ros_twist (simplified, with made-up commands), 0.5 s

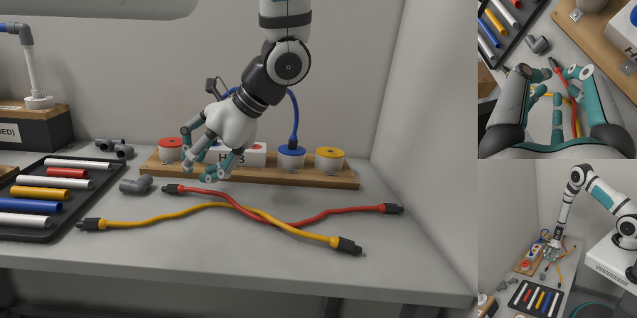R 490 127 74, -12 57 -81, 20 -79 -58, 38, tips 0 -27 147, 25 -8 146, 15 22 146, -16 22 147, -26 -9 147. Base. Camera 42 -190 321, 82 42 -39, 47 -88 4

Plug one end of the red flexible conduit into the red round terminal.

twist: {linear: {x: -0.004, y: 0.010, z: -0.008}, angular: {x: 0.00, y: 0.03, z: -0.04}}
gripper: {position: 0.038}
thumb: {thumb_x: 0.000, thumb_y: 0.000, thumb_z: 0.000}
index: {index_x: 0.000, index_y: 0.000, index_z: 0.000}
middle: {middle_x: 0.000, middle_y: 0.000, middle_z: 0.000}
ring: {ring_x: 0.000, ring_y: 0.000, ring_z: 0.000}
little: {little_x: 0.000, little_y: 0.000, little_z: 0.000}
cmd_vel: {linear: {x: 0.000, y: 0.000}, angular: {z: 0.000}}
